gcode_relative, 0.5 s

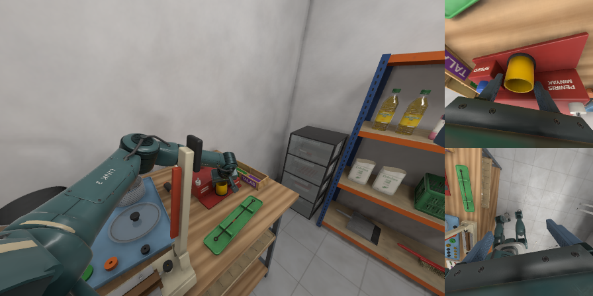R 370 -193 1306, 0 0 -100, 0 -100 0, 110. L 642 290 902, 38 32 -87, -64 77 1, 66. Base. Head 25 25. Camera 113 39 1367, 82 38 -42, 42 -91 0

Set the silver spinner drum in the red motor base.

T2 G91 G1 X-30.5 Y43.4 Z93.2 A-4.7 B4.3 C10.8 S29.7
